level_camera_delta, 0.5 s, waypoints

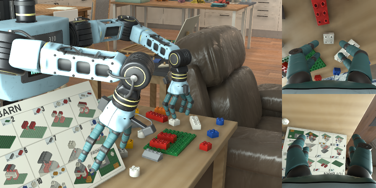R -83 425 899, -35 92 17, -43 0 -90, 112, tips 19 -66 131, 19 66 131, -19 66 131, -19 -66 131. L 152 569 1558, 0 100 0, 81 0 58, 49, tips 19 33 131, 19 -33 131, -19 -33 131, -19 33 131. Base. Camera 626, 0 30 95, 100 -1 0

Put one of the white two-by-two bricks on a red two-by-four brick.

R500500500500500500500m500500500r500500500 L500537500500499499474t500488499i500514499m500514499r500487499 B500500500
